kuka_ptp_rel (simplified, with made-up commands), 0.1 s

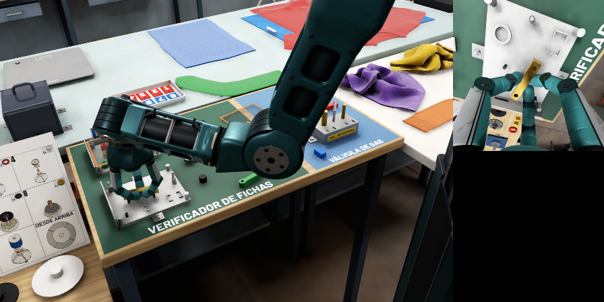R joints -3 14 88 -38 -82 -119, 497 -55 918, 1 -5 -100, -51 86 -5, 11, tips 0 -19 153, 10 6 150, -10 6 150. Torso joints 813. Base. Camera 105 513 1479, 26 -77 -58, -96 -27 -6

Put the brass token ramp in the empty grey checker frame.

PTP_REL {A1 -0.10, A2 -0.06, A3 -0.02, A4 -0.13, A5 0.20, A6 0.25}
GRIP(0.0)
